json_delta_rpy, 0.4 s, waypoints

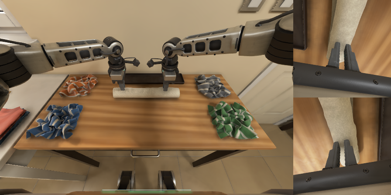R 513 -99 869, 0 -1 -100, 100 0 0, 11. L 515 128 871, 0 0 -100, -100 -1 0, 11. Base. Head 0 50. Camera 117 0 1254, 65 0 -76, 0 -100 0

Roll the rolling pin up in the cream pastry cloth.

{"right": {"position": {"x": 1.9, "y": -0.2, "z": -13.0}}, "left": {"position": {"x": 1.1, "y": -0.4, "z": -13.2}, "rotation": {"roll": 0.0, "pitch": 0.1, "yaw": -0.1}}, "head": {"pan": 0.1, "tilt": -0.1}}
